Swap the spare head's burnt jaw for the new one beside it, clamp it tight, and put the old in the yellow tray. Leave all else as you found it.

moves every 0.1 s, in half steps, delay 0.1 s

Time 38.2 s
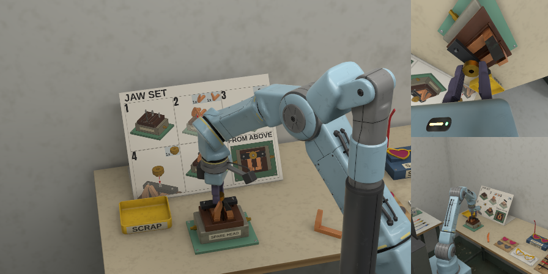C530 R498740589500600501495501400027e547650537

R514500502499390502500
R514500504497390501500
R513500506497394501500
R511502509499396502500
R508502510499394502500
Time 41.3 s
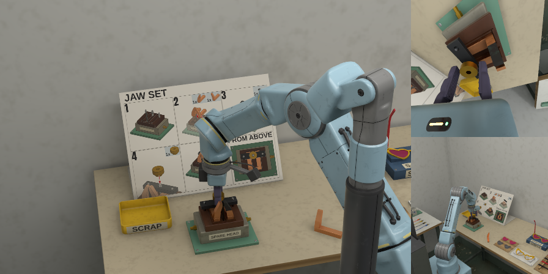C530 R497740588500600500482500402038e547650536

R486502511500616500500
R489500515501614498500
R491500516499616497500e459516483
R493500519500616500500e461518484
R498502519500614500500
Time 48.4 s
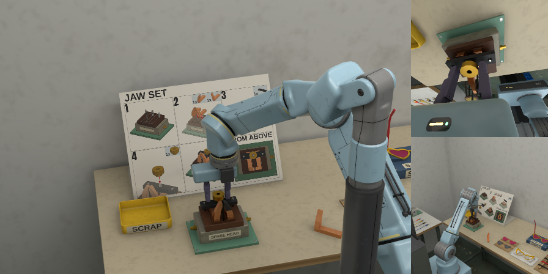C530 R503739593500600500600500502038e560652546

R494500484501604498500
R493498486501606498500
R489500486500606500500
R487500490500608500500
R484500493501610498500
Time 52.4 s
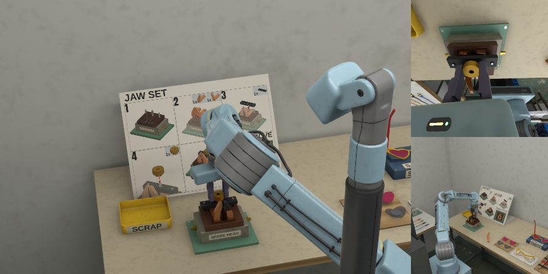C530 R501739594500600500593500538027e514666516

R497500507500438500500
R494500508499412502500
R492500507500398500500
R490500507500390500500
R489500504499390502500
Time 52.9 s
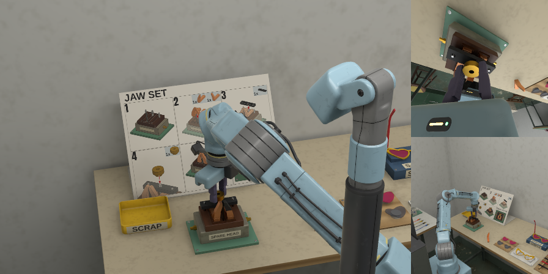C530 R499739596500600500543500590027e521661522

R488500501499390502500
R489500499499390502500
R488500497499390502500
R489500495500392500500
R493500492499390502500
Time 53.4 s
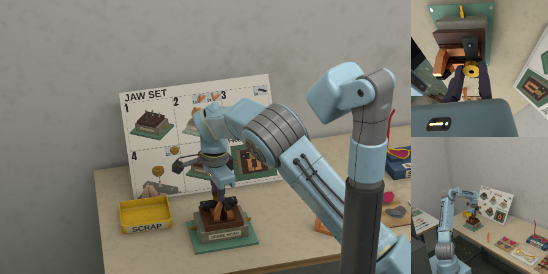C530 R496739595500600500444500583027e529657528

R493500490499390502500
R496500489502392501500e522488510
R499500488501390503500e523486508
R501500489499390502500e527486512
R503500488499390502500
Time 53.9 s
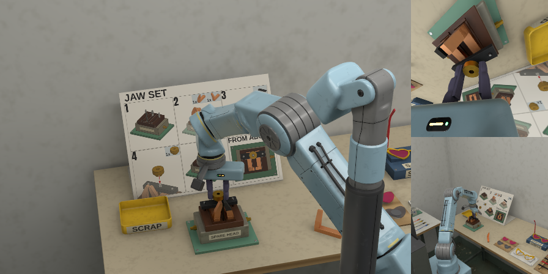C530 R495739592500600500400500492027e536653531

R505500489501390503500
R509500491501388503500
R510500492499392502500
R511500494499390502500
R512500497499390502500
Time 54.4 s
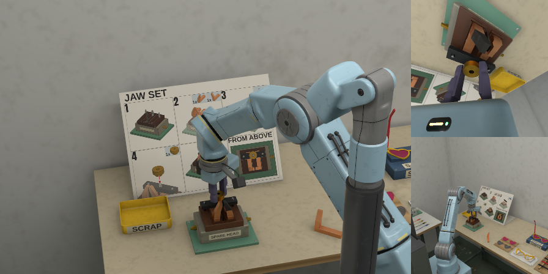C530 R496739590500600500447500415027e543651534

R513500500499392502500
R513500501499390502500
R512500503499390502500
R511500505499392502500
R510500507499392502500
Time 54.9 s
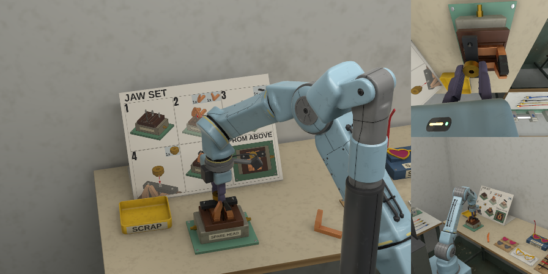C530 R500739590500600501556501417027e554650541

R508498510497392501500
R507496510497396501500
R505496509499410502500
R503494508499428502500
R502496505500458500500
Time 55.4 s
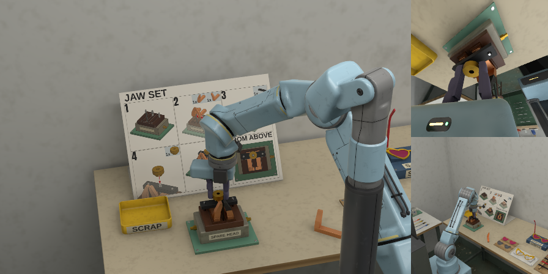C530 R501739592500600500599500489027e560652546

R499500502
R498500499500498500500
hold
hold
R513484501500514500500
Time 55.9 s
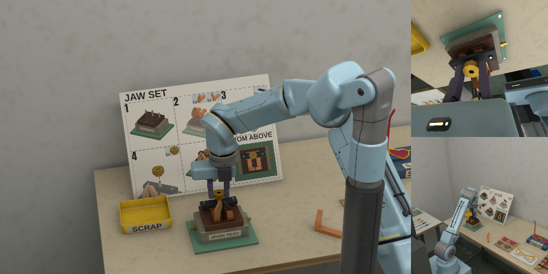C530 R502738593499600500600500509027e561653548

R528470502500532500500
R550478501500552500500
R566496504498570499500
R570514506498580499500
R562530504500582500500e507486485
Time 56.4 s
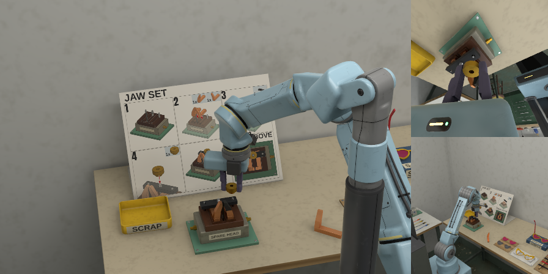C530 R512735594499600500596500471027e566647544

R549546503501584498500
R539558502501584498500
R525568503500578500500
R515572500500572500500
R509562500501554498500
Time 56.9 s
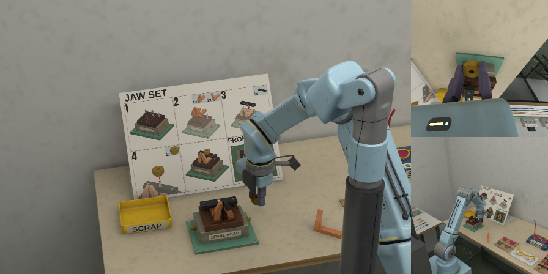C530 R525750595499600500541500409027e563649544

R503544499501530498500
R500524500500514500500
hold
hold
hold
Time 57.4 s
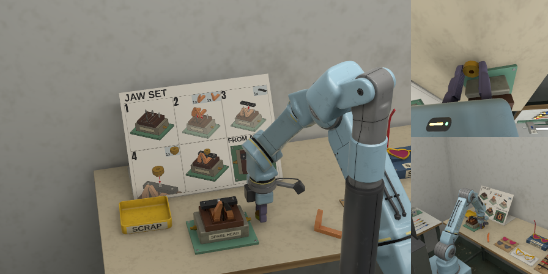C530 R525759595500600500520500402027e560652546

R500508500
R500516500
R500518500
R500512500
hold
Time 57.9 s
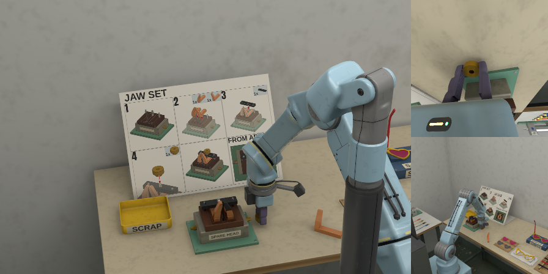C530 R525761595500600500521500402027e560653548

R500502500
hold
hold
R500502500500500500510
R500502500500500500508
hold
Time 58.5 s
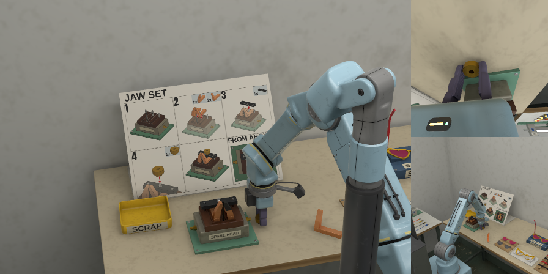C530 R525762595500600500521500402034e560653548

hold
R501492498
R502480495
R501458494
R497434497
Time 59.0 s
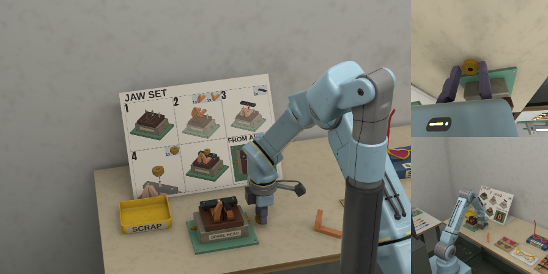C530 R526759594500600500521500402035e560652547

R486414498
R471404496
R453404492
R440412488
R429432487
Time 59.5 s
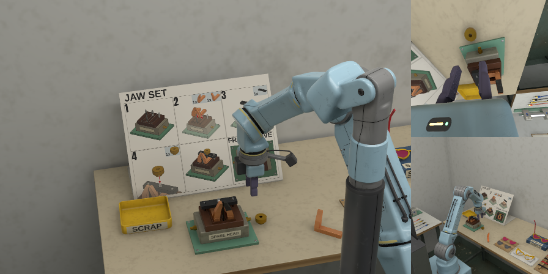C530 R518735592500600500521500402035e562643537

R420454488
R426494488
R443536489
R466562493
R486566498
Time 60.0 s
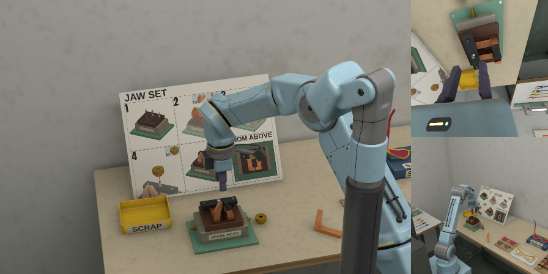C530 R500732589500600500521500402035e553646536

R497556503
R499540506
R500522504
hold
R500500500
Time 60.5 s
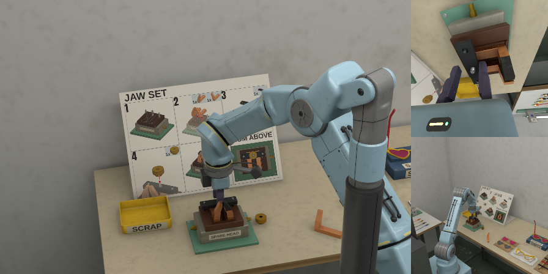C530 R499743590500600500521500402035e550651540

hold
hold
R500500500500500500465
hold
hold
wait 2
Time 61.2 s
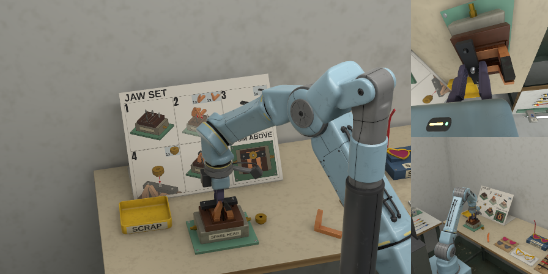C530 R499743590500600500521500402021e550651540

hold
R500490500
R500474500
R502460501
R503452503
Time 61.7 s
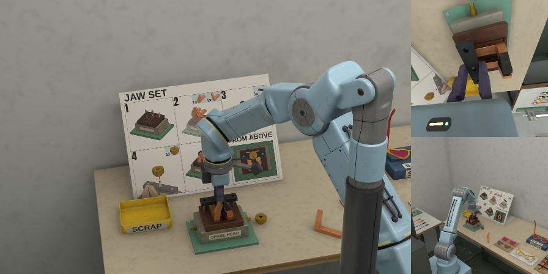C530 R499740590500600500521500402022e550651539

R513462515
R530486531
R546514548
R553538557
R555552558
